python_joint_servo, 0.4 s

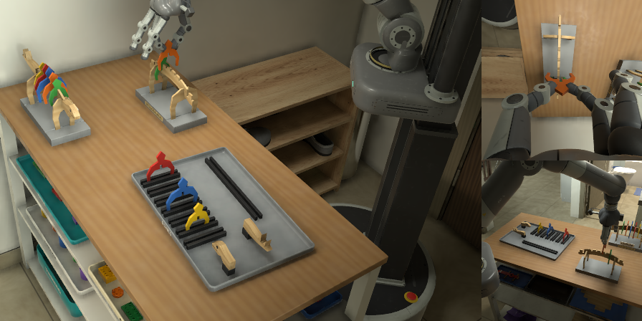R joints 0 39 -3 78 -15 71 -65, 712 -7 229, 4 4 -100, 75 66 5, 16, tips 0 -21 175, 30 95 176, 0 18 177, -30 99 175. Torso joints 790. Camera 418 1649 1127, 2 -79 -62, -99 -10 9
arm.servo_j([-0.004, 0.681, -0.047, 1.370, -0.265, 1.240, -1.131])
arm.gripper.move(0.016)
arm.move_thumb(0.000, -0.021, 0.175)
arm.move_index(0.030, 0.095, 0.176)
arm.move_middle(0.000, 0.018, 0.177)
arm.move_ring(-0.030, 0.099, 0.175)
torso.move(0.790)

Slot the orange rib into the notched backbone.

arm.servo_j([0.021, 0.735, -0.039, 1.368, -0.244, 1.178, -1.142])
arm.gripper.move(0.001)
arm.move_thumb(0.000, -0.008, 0.170)
arm.move_middle(0.000, -0.002, 0.170)
